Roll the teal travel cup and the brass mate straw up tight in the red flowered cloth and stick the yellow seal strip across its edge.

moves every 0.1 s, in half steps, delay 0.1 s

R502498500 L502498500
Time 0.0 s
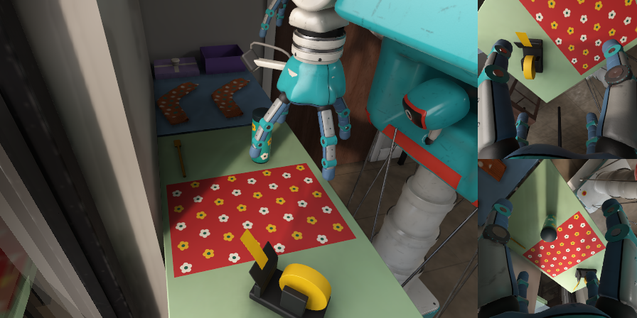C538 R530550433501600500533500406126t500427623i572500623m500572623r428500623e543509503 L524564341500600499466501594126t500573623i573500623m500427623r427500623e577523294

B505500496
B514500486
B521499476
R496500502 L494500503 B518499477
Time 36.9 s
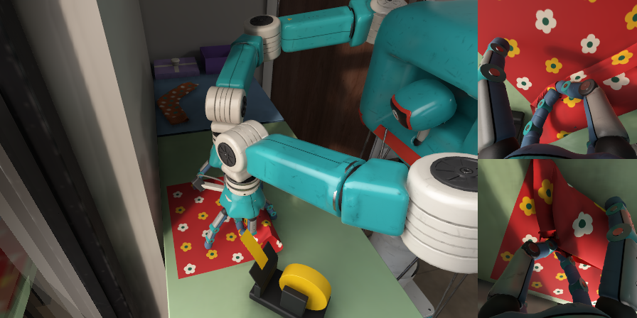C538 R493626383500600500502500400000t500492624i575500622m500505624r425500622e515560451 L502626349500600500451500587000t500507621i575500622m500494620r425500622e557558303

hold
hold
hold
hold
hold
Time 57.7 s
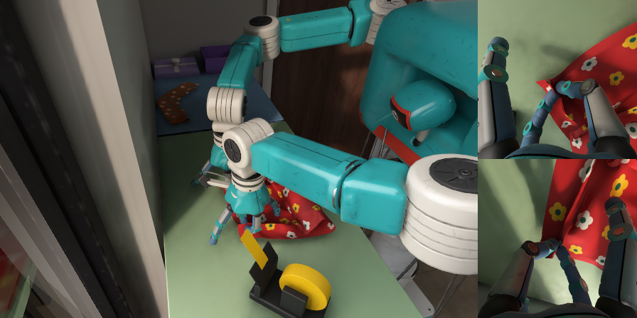C538 R495623386499600500502500400000t500492624i575500622m500505624r416500618e514558455 L506622352500600500451500587000t500507620i576500622m500494619r424500622e557555301

R544436513499500506500e497460529 L542436511499500506500
R550442514497500508500e497460530 L548442513497500508500
R556446518497500510500e498478520 L554446514497500510500e509460477
R563456521497500512500e501470524 L560456517497500510500
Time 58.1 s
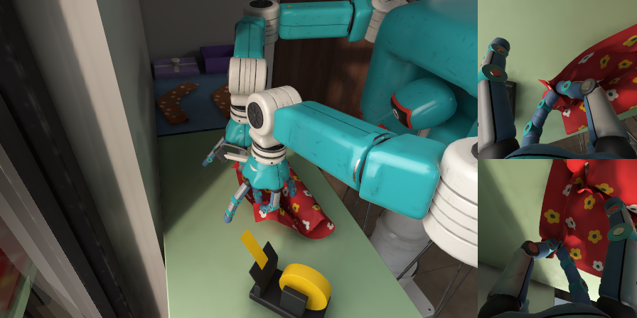C538 R503612387495600498502498400000t500492624i575500622m500505624r416500618e514551459 L513611354495600499451499587000t500507620i575500622m500494619r424500622e558548297

R565460519496500515500 L563460519495500513500
R571472520496500517500 L569472518496500517500
R575486522496500517500 L573484518496500517500
R573498522496500517500 L573498520494500517500
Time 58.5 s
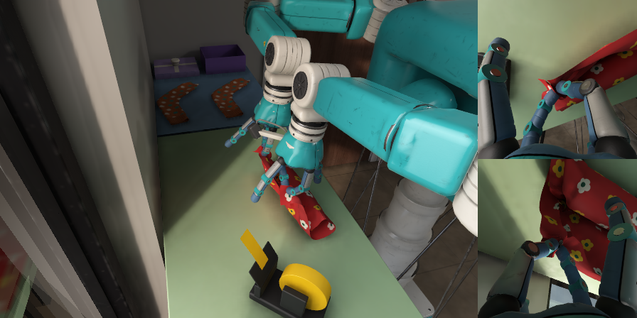C538 R518604392483598496502496400000t500492624i575500622m500505624r416500618e514545465 L528603358483598496451495587000t500507620i575500622m500494619r424500622e561539293

R573510522494500517500 L571510520494500519500
R571524520494500517500 L569524520496500519500
R562538517496500517500 L562538517496500517500
R550550512496502515500 L550552514496500515500
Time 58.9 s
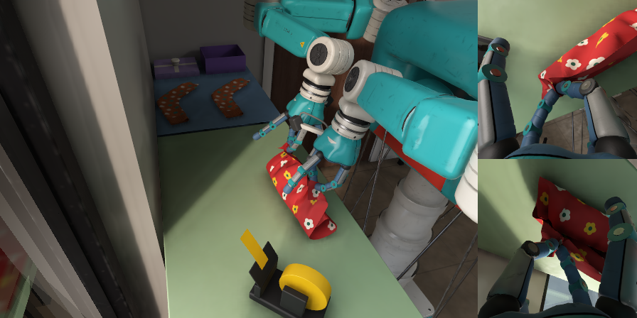C538 R533607396470595492503492400000t500492624i575500622m500505624r416500618e514548461 L542606362470595492452492588000t500507620i575500622m500494619r424500622e559540297

R537558510495502513500 L536558512497500512500
R521558506499500508500 L519558506
R504554500 L502554500498500502500
R490540497 L490542497
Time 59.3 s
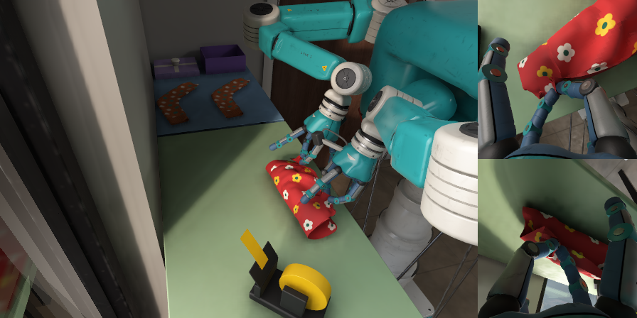C538 R539618398462592490504491400000t500492624i575500622m500505624r416500618e514555457 L548617364463592490453490588000t500507620i575500622m500494619r424500622e557547301

R486526498498500500500 L485526496
R492512497 L490512497
hold
hold
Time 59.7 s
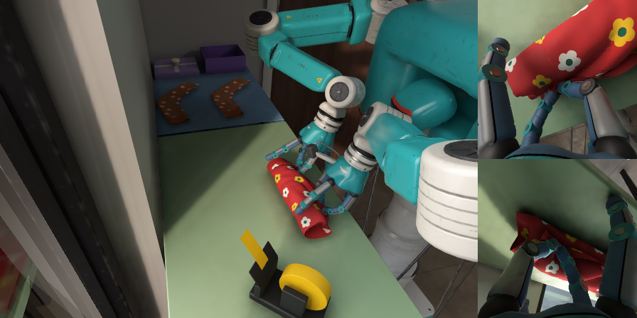C538 R537624397463592490504490401000t500492624i576500621m500505624r416500618e514559459 L546623363463592490453491588000t500507620i575500622m500494619r423500621e557551300

hold
R498504500
L498502498
R490498497502502500500 L490496497500498500500
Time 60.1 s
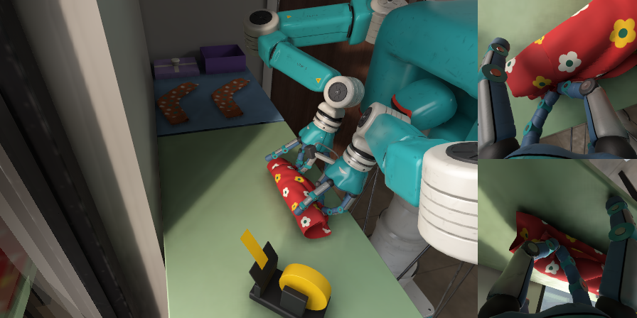C538 R537624397464593489504490401000t500492624i576500621m500505624r416500618e514559459 L546624363464593491453491588000t500507620i575500622m500494619r423500621e557551300

R481490494504502496500 L481490494500498496500
R475480491503500494500 L475480493501500492500t500498499m500503499
R473474491503500492500t500509496m500489494 L473476493503500490500t500501501i502500499m500499501r499500500
R471476493503500490500t500507497i504500498m500492495r497500498 L471476491503500490500i505500498m500498501r495500498
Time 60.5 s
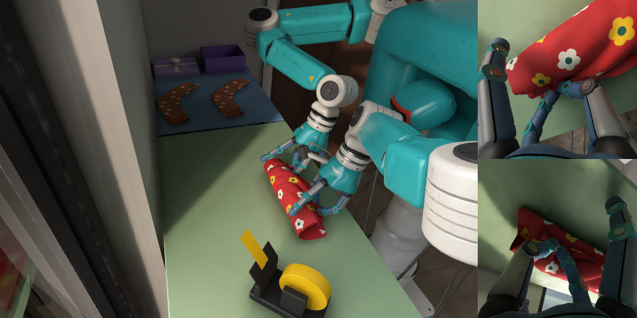C538 R534623396467594491503492400000t500492624i575500622m500505624r416500618e514557460 L543622362468594491453492588000t500507620i575500622m500494619r424500621e558549298

R471478491503500488500i507500497r496500497 L469478492505500487500i507500496r493500497
R469482492503500488500i508500496r495500497 L469482492505500487500i507500496m500499501r493500496
R469484490503500488500i506500497r496500497e500482504 L469484492503500488500t500499500i505500497m500501500
R471486493505500489500i504500498 L471486491503500490500m500502499
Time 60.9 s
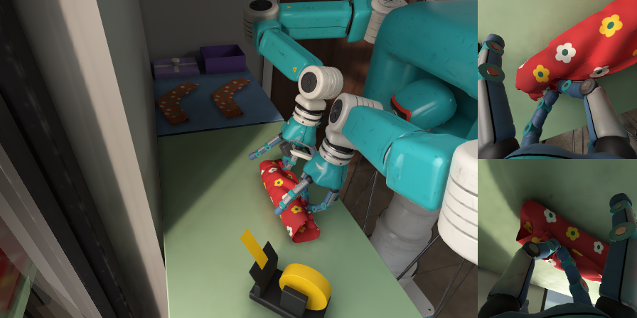C538 R527619394476597493502494400000t500493624i581500619m500506625r414500617e514553463 L536618360476597494452494587002t500508621i581500619m500493620r418500619e559547295

R475488495503500492500i503500498 L475488493503500492500t500498502i514500490m500500503r487500490
R487494495501500494500 L487494495i513500491
L498496500502500498500t500498501m500500502
Lt500495500m500504500
